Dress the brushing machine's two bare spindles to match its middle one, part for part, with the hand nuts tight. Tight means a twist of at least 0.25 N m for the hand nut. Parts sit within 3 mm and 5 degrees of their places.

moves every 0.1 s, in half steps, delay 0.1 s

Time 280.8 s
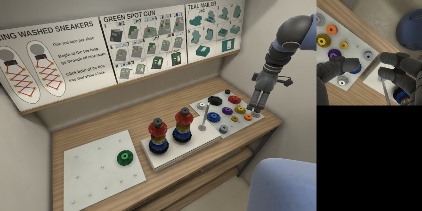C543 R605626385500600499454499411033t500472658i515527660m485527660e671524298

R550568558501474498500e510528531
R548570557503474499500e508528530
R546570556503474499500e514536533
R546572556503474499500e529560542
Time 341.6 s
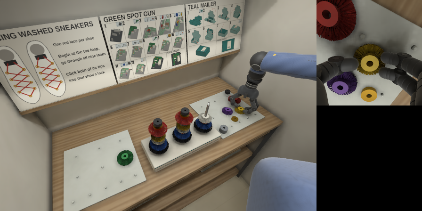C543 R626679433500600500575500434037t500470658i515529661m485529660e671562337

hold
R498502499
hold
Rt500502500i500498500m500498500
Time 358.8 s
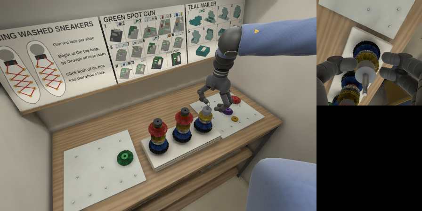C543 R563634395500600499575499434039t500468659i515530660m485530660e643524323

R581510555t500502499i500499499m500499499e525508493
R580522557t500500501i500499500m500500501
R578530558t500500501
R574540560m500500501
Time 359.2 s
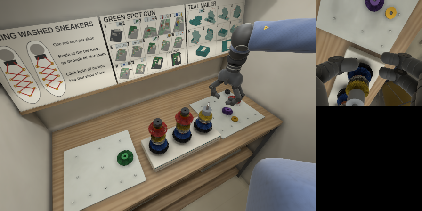C543 R581636407500600498575499434037t500470659i515529660m485529660e648526323

R569544562
R563548563
R559552566503498499500e523554536
R556554568e523560541
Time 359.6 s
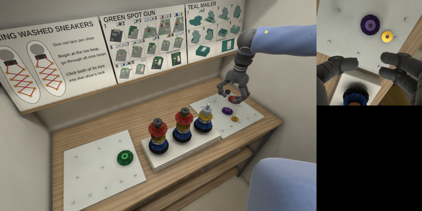C543 R596646421500600498575499434037t500469659i515529660m485529661e651533328

R556554568
R552554571
R549554571504500498500e502554540
R551552572e508564543
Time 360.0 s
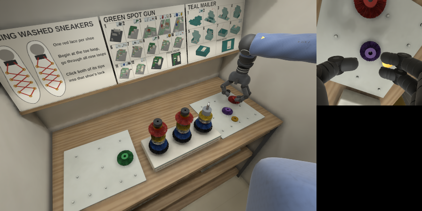C543 R608658436499600498575499434037t500469659i515529660m485529661e652544338

R552548571
R553544569
R550536565503500499500
R544524552
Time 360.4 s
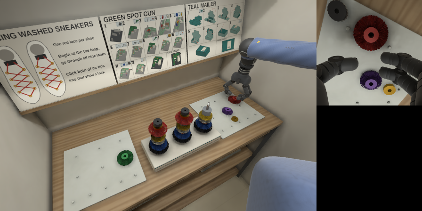C543 R620668452500600499575499434037t500469659i515529660m485529661e650556348

R531514538
R514506520
hold
R498498499
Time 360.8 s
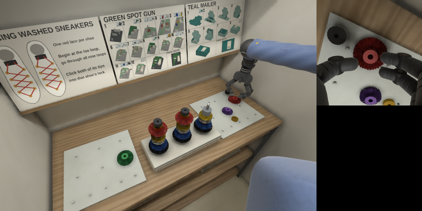C543 R626671459499600499575500434037t500469659i515529660m485529661e647562352

hold
hold
hold
hold
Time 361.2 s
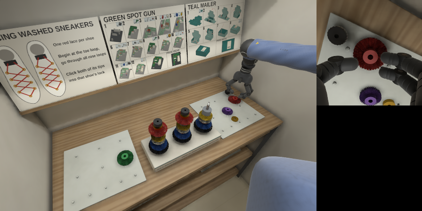C543 R626671459500600500575500434037t500469659i515529660m485529661e647561352

R498498496
hold
hold
hold
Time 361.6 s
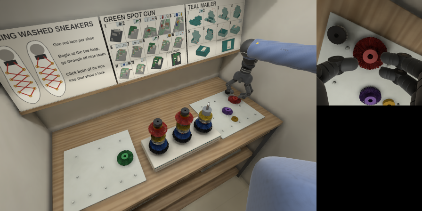C543 R626671459500600500575500434037t500469659i515529660m485529661e647561352

R498514499
R499530497e516526504
R501536498e524538507
R501532498e520532505
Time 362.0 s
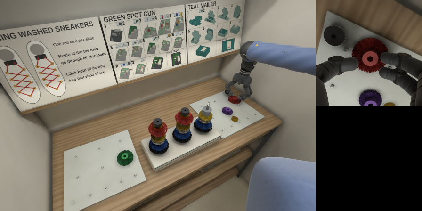C543 R626675459500600500575500434037t500469659i515529660m485529661e648564353

R499522497
R495516497
hold
hold
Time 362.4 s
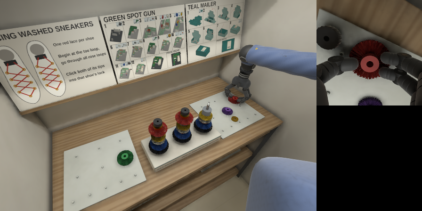C543 R626680459500600500575500434037t500469659i515529660m485529660e651568354

hold
Rt500504500i500496501m500495500
Rt500505500
Ri500495500m500495500
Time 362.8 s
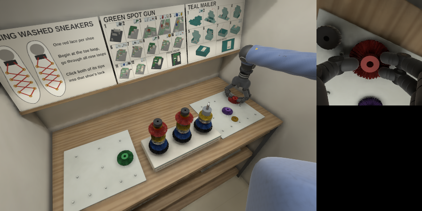C543 R626680459500600500575500434034t500471659i515527660m485527660e651568354

Rt500503500i500495500m500495500
Rt500503500i500495500m500495500
Ri500495500m500495500
Rt500498500i500498500m500499500
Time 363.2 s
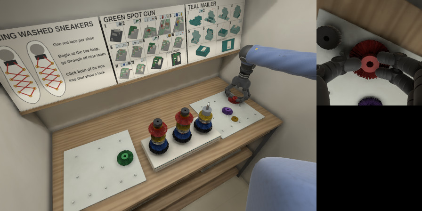C543 R626680459500600500575500434025t500475659i515522660m485522661e651568354

R498500499t500501499i500499499m500498499
Rt500503497i500497498m500496498
Rt500506497i500496498m500495498
hold
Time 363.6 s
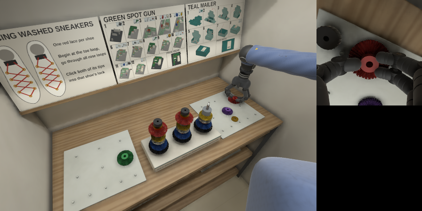C543 R626680459500600500575500434023t500475658i515520660m485521660e651568354

Rt500506498i500495499m500494498
Ri500495498
hold
Rm500494497
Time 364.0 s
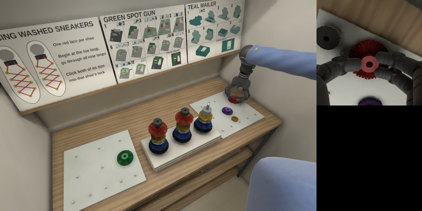C543 R626680459500600500575500434022t500476658i515520660m485521661e651568354

R498496499
R497480498
R492460493
R482436483
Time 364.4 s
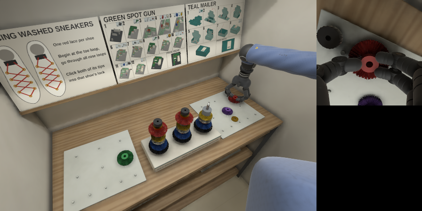C543 R626677458500600500575500434022t500475658i515520660m485520661e650568353

R474422474
R461414464
R451416456
R446420449
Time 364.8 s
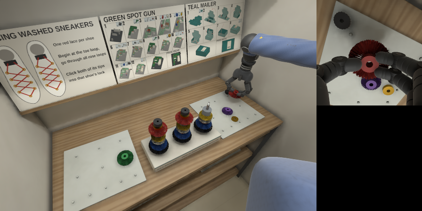C543 R619660452500600501575501434022t500476658i515520660m485520661e651558348

R444424445
R438428442e490438460
R435432440e481428457
R432436437e486440460
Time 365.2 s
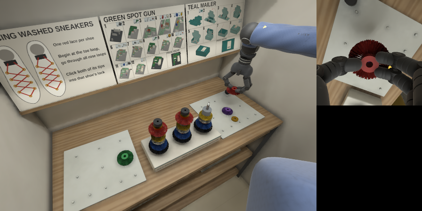C543 R607644440500600501575500434022t500476658i515520660m485520661e651546340

R434440438e494452462
R432444437e483442456
R429446435e479442456
R426448431
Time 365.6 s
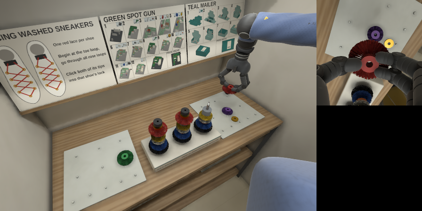C543 R593632426500600501575500434022t500476658i515520660m485520661e647533331

R426454431
R425458430
R422462431e483460465
R422468431e473452459
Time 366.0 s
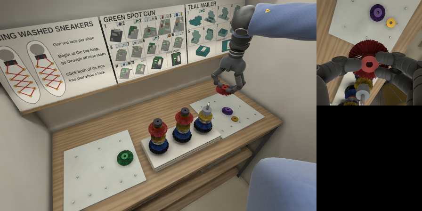C543 R578622411500600501575500434022t500476658i515520660m485520661e645524323

R421472428e480464466
R425484430e493482480
R427492434e497490489
R439500445
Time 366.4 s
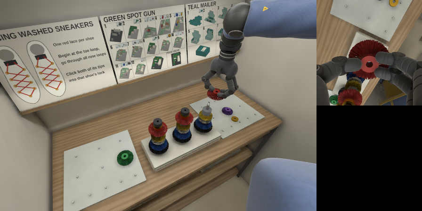C543 R562617395501600501575500434022t500476658i515520660m485520661e640516316

R455506461
R477508480
hold
hold
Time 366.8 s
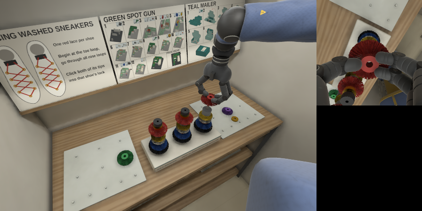C543 R555617388500600500575500434022t500476658i515520660m485520661e639516316

R497500501
hold
hold
R497502501
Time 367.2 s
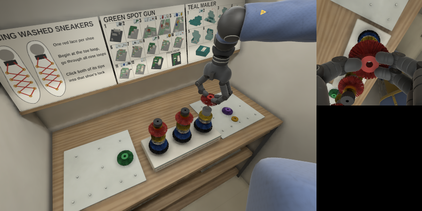C543 R555617388500600500575500434022t500476658i515520660m485520661e639516316

hold
R497502501
hold
Rt500505499m500493496
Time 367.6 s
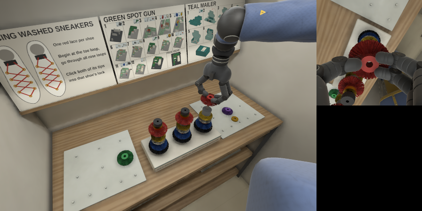C543 R554618388500600500575500434022t500476658i515520660m485520661e639516317

hold
R498504499499500497500
R497510501498500496500
R496516500496500495500
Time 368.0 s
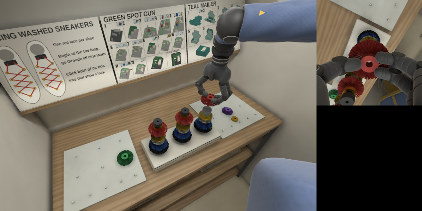C543 R555618388501600499575499434022t500475659i515520660m485520660e638516317

R497520501
R498526499
R498532499
R498536499
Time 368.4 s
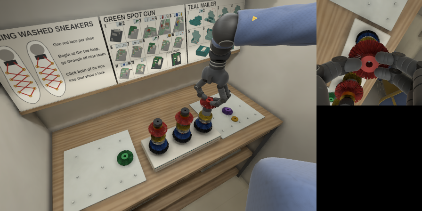C543 R554623388502600498575497434022t500475659i515520660m485520660e637517319

R497536501
R497532501
R498526499e509508505
R498516499
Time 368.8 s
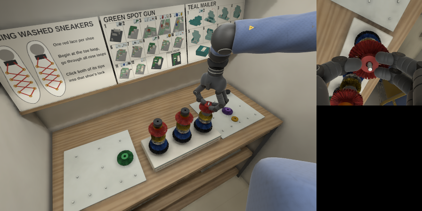C543 R554630388502600498575497434022t500475659i515520660m485520660e638521323

hold
hold
Rt500504498i500496498m500495497
R497498501t500501499i500499499m500498499
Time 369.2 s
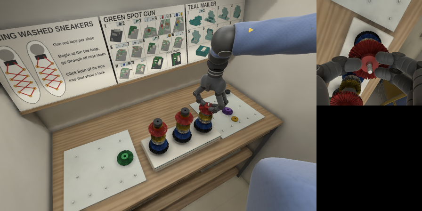C543 R554631388502600498575497434022t500475659i515520660m485520660e638521323

Rt500499500i500501500m500501500
R498498499t500498500i500502500m500502500
Rt500497500i500504500m500504500
Rt500495500i500505500m500505500
